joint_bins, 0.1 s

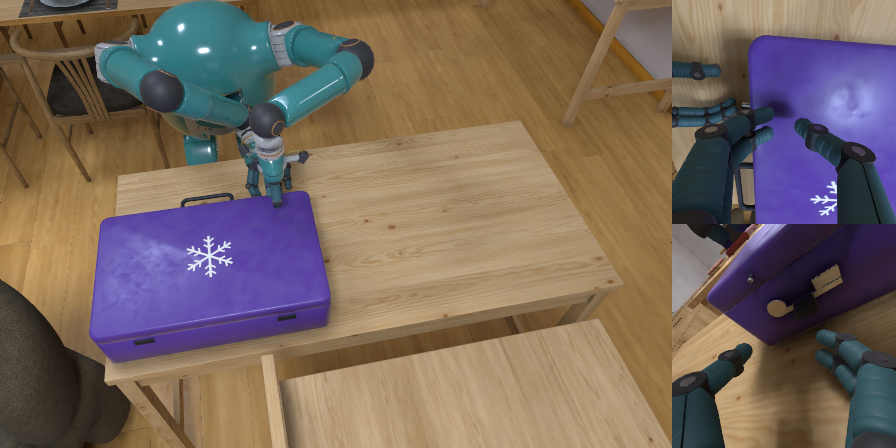R joints 145 11 -112 121 -143 95 87, 457 123 59, 90 21 -37, -2 -85 -53, 66, tips 0 -42 145, 12 41 147, -12 41 147. L joints 138 57 -89 83 -68 91 55, 568 117 163, 1 -1 -100, 100 0 1, 21, tips 0 20 145, 12 -18 147, -12 -18 147. Torso joints 331. Base. Camera 1386 76 1097, -60 14 -79, 21 98 1

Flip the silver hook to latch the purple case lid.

127 128 128 124 129 127 127 133 128 128 128 128 128 128 128 128 128 128 128 128 128 128 128 128 43 128 128 128 128 128 128 128 128 128 128 128 128 128
